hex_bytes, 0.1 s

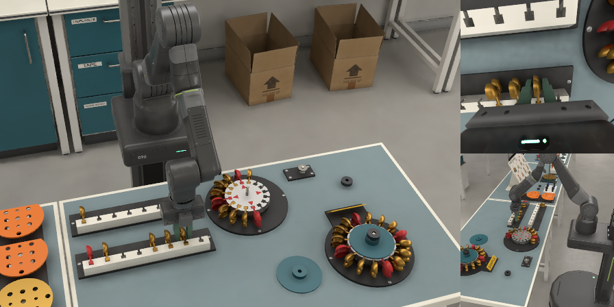R -87 1291 1156, 0 100 0, 96 0 29, 21. Base. Camera 1313, 2 65 76, 100 -3 0

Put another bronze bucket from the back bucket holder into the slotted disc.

8017FF804800800800FFF800800800
